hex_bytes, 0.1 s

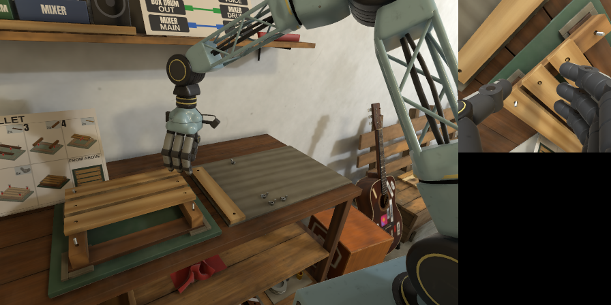R -116 385 693, -2 100 -6, -28 -6 -96, 61, tips 0 -44 175, 30 41 178, 0 41 178, -30 41 178. Base. Camera 546, 3 45 89, 100 -6 0

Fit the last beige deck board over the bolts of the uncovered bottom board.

88079E81681C7EC8E997D800800800800800800800800800800800800800800800
